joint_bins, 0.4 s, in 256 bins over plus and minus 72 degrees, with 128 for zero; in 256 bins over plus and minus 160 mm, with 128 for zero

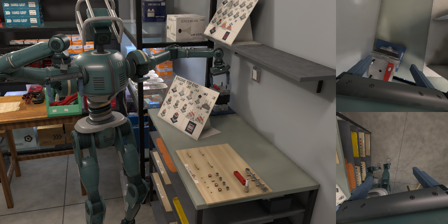R joints 135 63 -102 108 -60 111 -131, 356 -298 419, 0 0 -100, 0 -100 0, 110. L joints 82 114 -82 68 90 -84 -63, 145 774 220, 5 12 -99, -29 -95 -13, 104. Torso joints 485. Base. Camera 1507 -626 842, -75 54 -40, 58 82 1

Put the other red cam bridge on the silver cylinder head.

129 128 128 129 129 128 129 255 128 128 128 127 128 128 127 242 128 193 105 127
